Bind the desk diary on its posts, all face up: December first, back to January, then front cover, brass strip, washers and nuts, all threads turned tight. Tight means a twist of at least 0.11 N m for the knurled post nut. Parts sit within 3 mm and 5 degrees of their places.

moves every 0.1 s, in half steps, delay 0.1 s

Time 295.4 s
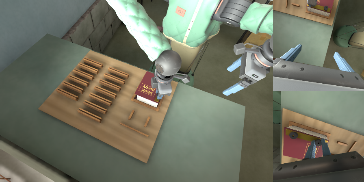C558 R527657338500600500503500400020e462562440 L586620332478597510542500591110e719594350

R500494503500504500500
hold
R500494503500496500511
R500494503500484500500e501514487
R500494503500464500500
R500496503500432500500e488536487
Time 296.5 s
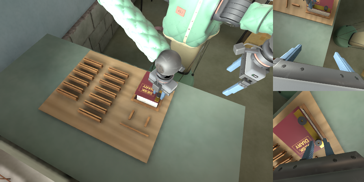C558 R527656338500600500576500435031e456571439 L586620332478597510542500591110e719594350

R500496503500386500500e489546485
R500498503500386500500
R500498503500386500500e493544486
R500498503500386500500
R500496503500386500500e493544486
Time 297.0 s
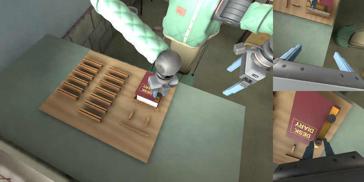C558 R527657338500600500590500543031e451583438 L586620332478597510542500591110e719594350

R500496503500386500500e495538488
R500496503500386500500
R500498503500386500500e498538487
R499498502498386499500
R500498503498388499500e499534489
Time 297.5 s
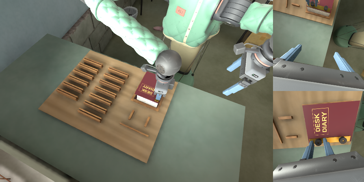C558 R527656338500600500508500600031e448591437 L586620332478597510542500591110e719594350

R499498504500386500500
R500496503499386502500e502530489
R500496503499388502500
R500496503500386500500e502530489
R500498503500388500500e502530489
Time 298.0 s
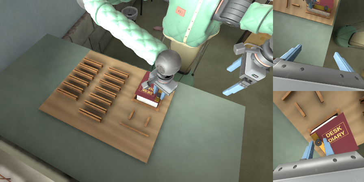C558 R527656338500600500418500558031e447597436 L586620332478597510542500591110e719594350

R500498503500400500469
R500498503500474500500e505514491
R500498503500558500500e508492494
R500498503500600500500
R500498503500610500500e510484495
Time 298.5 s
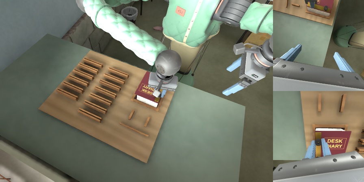C558 R527656338500600500408500539021e447598436 L586620332478597510542500591110e719594350

R500498503500608500500
R500498503500606500500e510486495
R500498503500606500500
R500496503500608500500e511484494
R500496503500606500500
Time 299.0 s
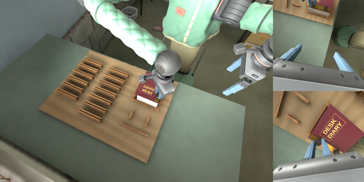C558 R527656338500600500473500596021e448593437 L586620332478597510542500591110e719594350

R500496503500606500500e514480493
R500496503500606500500
R500496503500606500500e517476493
R500496503500608500500
R500496503500608500500e517478493
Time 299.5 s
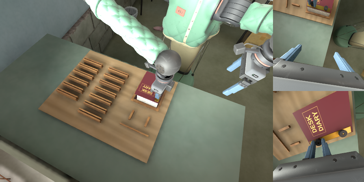C558 R527657338500600500572500569021e451584438 L586620332478597510542500591110e719594350

R500496503500606500500
R500496503500606500500e518478492
R500496503500608500500
R500496503500606500500e522472493
R500496503500608500500
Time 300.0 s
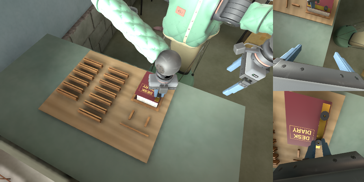C558 R527657338500600500599500489021e453577439 L586620332478597510542500591110e719594350

R500496503500606500500e525470493
R500496503500606500500
R500496503500608500500e529470491
R500496503500608500500
R500496503500598500500e531472490
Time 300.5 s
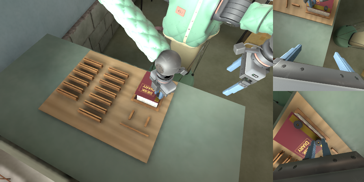C558 R527657338500600500544500410021e458567440 L586620332478597510542500591110e719594350

R500496503500564500500
hold
R500496503500504500500
hold
hold
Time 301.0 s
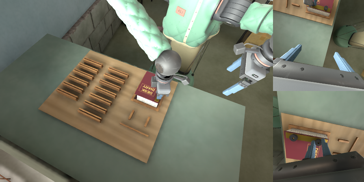C558 R527657338500600500498500400021e462561440 L586620332478597510542500591110e719594350

R500496503500482500511
R500496503500462500500
R500496503500430500500e485540487
R499498502500402500500
R499498504500390500500e479554484
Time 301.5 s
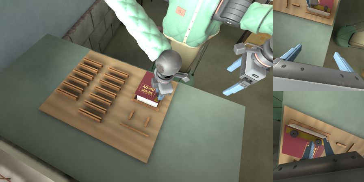C558 R527656338500600500525500403032e460564440 L586620332478597510542500591110e719594350

R500498503500388500500
R500496503500388500500e485548487
R500498503500388500500
R500496503500386500500e488548487
R500498503500384500500
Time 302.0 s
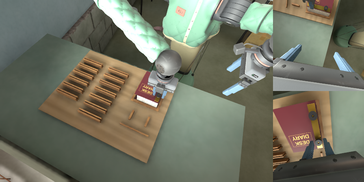C558 R527656338500600500598500482032e453578439 L586620332478597510542500591110e719594350

R500498503500386500500e493542486
R497498503500388500500
R500496503500388500500e495540488
R500498503500388500500
R500496503500386500500e498536487
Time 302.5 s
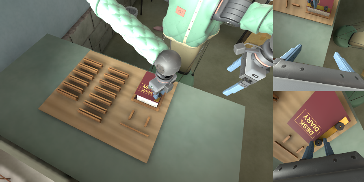C558 R527656338500600500565500576032e450587438 L586620332478597510542500591110e719594350

R497498503500386500500
R499496502500384500500e499532489
R500498503500386500500
R500496503498386499500e501534487
R500498503500386500500
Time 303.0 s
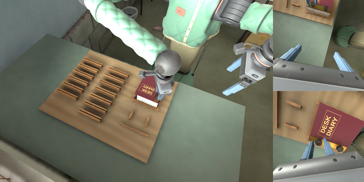C558 R527656338500600500468500595032e448594437 L586620332478597510542500591110e719594350

R500496503499386502500e502530489
R502498504500386500500e502530489
R500498503500388500500e504526490
R500498503500400500469
R500496503498476499500
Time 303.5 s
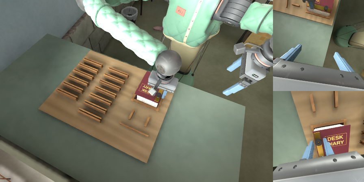C558 R527656338500600501404500529032e447599436 L586620332478597510542500591110e719594350

R500496503498558499500e505496494
R499498504500600500500
R500496503500608500500e511482494
R500498503500608500500
R499496502500606500500e511486494
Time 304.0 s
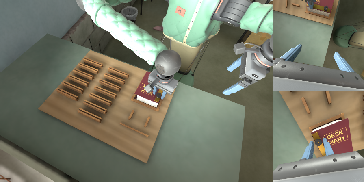C558 R527657339500600500424500565032e447597437 L586620332478597510542500591110e719594350

R500496503500608500500
R499496502500604500500e512484492
R499496502500608500500
R499496502500608500500e514480493
R500496503500608500500
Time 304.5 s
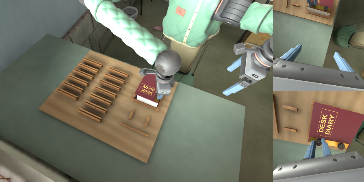C558 R527657338500600500521500598022e449589438 L586620332478597510542500591110e719594350

R500496503500608500500e515480492
R499496504500608500500
R499496504500606500500e517476493
R499496504500606500500
R499496504500606500500e519474493
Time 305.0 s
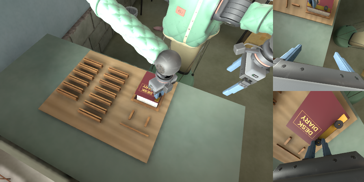C558 R527657338500600500593500536022e451581438 L586620332478597510542500591110e719594350

R499496504500606500500
R500496503500608500500e522476490
R500496503500608500500e524472491
R500496503500606500500
R500496503500606500500e526472491
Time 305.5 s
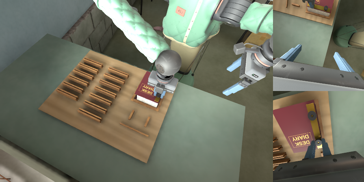C558 R527657338500600500581500442022e456572439 L586620332478597510542500591110e719594350

R500496503500606500500
R500496503500606500500e529470491
R500496503500598500500
R500496503500564500500
Re512500489
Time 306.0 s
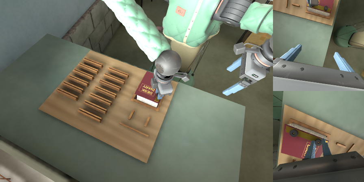C558 R527657338500600500510500400022e460564440 L586620332478597510542500591110e719594350

R500496503500504500500
hold
R500496503500496500510
R500496503500482500500
R500496503500464500500
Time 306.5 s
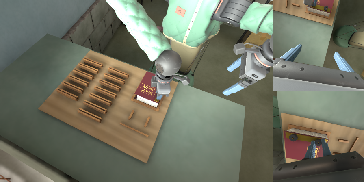C558 R527657338500600500499500400022e461562440 L586620332478597510542500591110e719594350

R500496503500432500500e488538487
R500496503500402500500
R500496503500390500500e481552486
R499498504500388500500
R499498502500386500500e483552485
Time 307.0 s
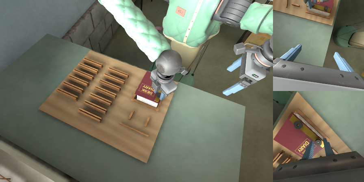C558 R527656338500600500570500429032e455572439 L586620332478597510542500591110e719594350

R499498502500388500500
R500498503500386500500e491544486
R500498503500388500500
R500496503500386500500e493544486
R499496504500386500500
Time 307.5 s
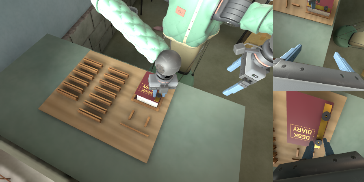C558 R527656338500600500599500514032e452580438 L586620332478597510542500591110e719594350

R499498504500386500500e496540486
R500498503500386500500
R500498503500386500500e499536486
R500496503500388500500
R500496503499386502500e501532487
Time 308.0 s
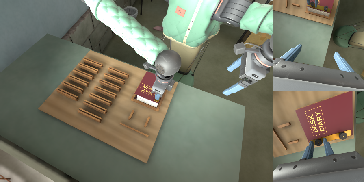C558 R527657338500600500539500592032e449589438 L586620332478597510542500591110e719594350

R500498503500386500500
R500498503500388500500e501534487
R500498503500386500500
R500496503498386499500e501528490
R500498503498388499500
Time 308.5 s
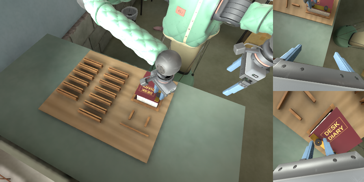C558 R527656338500600500431500573032e447597437 L586620332478597510542500591110e719594350

R499496502500388500500e504526490
R500498503500402500468
R500496503500476500500
R500498503500556500500e508494494
R500496503499598502500
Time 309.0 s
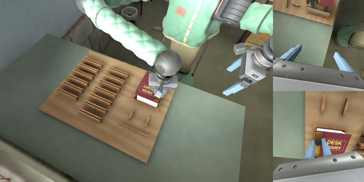C558 R527656338501600501402500521022e447599436 L586620332478597510542500591110e719594350

R500496503499608502500e508488494
R500496503500608500500e509488492
R500496503500608500500e511482494
R500496503500608500500
R500496503500606500500e511486494
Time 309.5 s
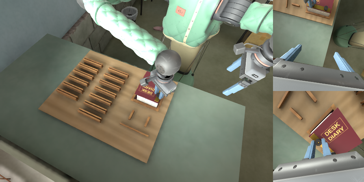C558 R527657338500600500454500589022e447595437 L586620332478597510542500591110e719594350

R500496503500606500500e514480493
R500496503500606500500
R500496503500608500500e514480493
R500496503500606500500
R500496503500608500500e515480492
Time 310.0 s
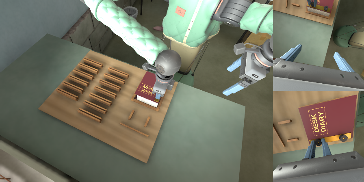C558 R527657338500600500557500582022e450586438 L586620332478597510542500591110e719594350

R500496503500606500500
R500496503500606500500e517478493
R500496503500606500500
R500496503500608500500e519474493
R500496503500608500500
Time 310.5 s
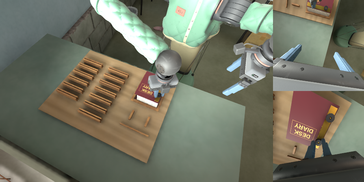C558 R527657338500600500600500508022e452580438 L586620332478597510542500591110e719594350

R500496503500608500500e522472493
R500496503500608500500
R500496503500606500500e525472493
R500496503500606500500
R500496503500608500500e528468493
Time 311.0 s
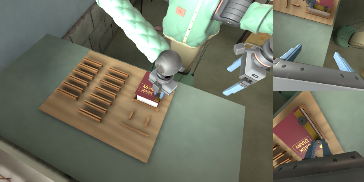C558 R527657338500600500562500422022e456571439 L586620332478597510542500591110e719594350

R500496503500598500500
R500496503500564500500
R500496503499524502500
hold
R500496503500500500500
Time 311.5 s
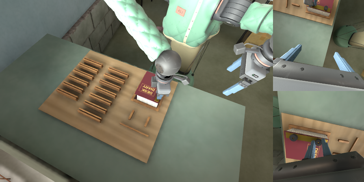C558 R527657338500600500499500400022e460563440 L586620332478597510542500591110e719594350

R500496503500498500510
R500496503500484500509e502514489
R500496503500464500500
R497496503500432500500e486538488
R497498503500402500500
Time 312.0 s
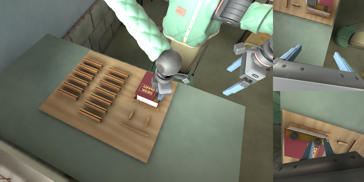C558 R527656338499600500517500401031e459566440 L586620332478597510542500591110e719594350

R499498502500388500500e481554486
R500498503500386500500
R500496503500386500500e486548485
R500498503500386500500
R500498503500386500500e491546486
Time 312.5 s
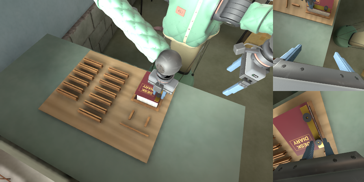C558 R527656338500600500593500463031e453577439 L586620332478597510542500591110e719594350

R500498503500388500500
R500496503500388500500e493542486
R500498503500386500500
R499496504500386500500e496540486
R500498503500388500500
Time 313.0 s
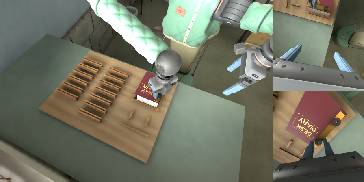C558 R527656338500600500579500561031e450586438 L586620332478597510542500591110e719594350

R500496503500386500500e499532489
R500498503500388500500
R500496503500388500500e499534489
R500498503500388500500
R499498502500386500500e501530490
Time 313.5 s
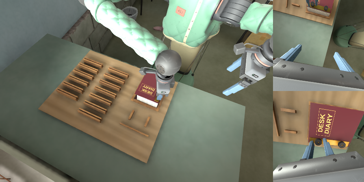C558 R527656338500600500486500599031e448594437 L586620332478597510542500591110e719594350

R500498503498388499500
R500496503498388499500e501530490
R500498503499388502500
R500496503499388502500e505524488
R500498503500404500469
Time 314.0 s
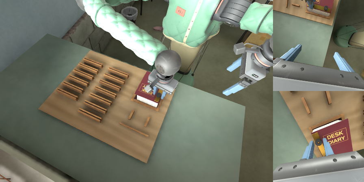C558 R527657338500600500408500539031e447600436 L586620332478597510542500591110e719594350

R500496503500476500500
R499498504500558500500e507498492
R500496503500598500500
R500496503500608500500e510482495
R500498503500608500500
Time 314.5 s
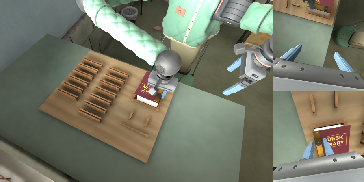C558 R527656338500600500412500548031e447599436 L586620332478597510542500591110e719593350

R499496502500606500500e510486495
R499496502500608500500
R499496502500608500500e511484494
R499496502500606500500
R500496503499606502500e512478495
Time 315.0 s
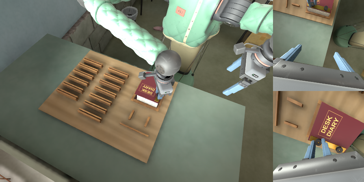C558 R527657338500600500492500600022e448593437 L586620332478597510542500591110e719594350

R500496503499610502500
R500496503500608500500e514480493
R500496503500608500500
R500496503500606500500e517476493
R499496504500606500500
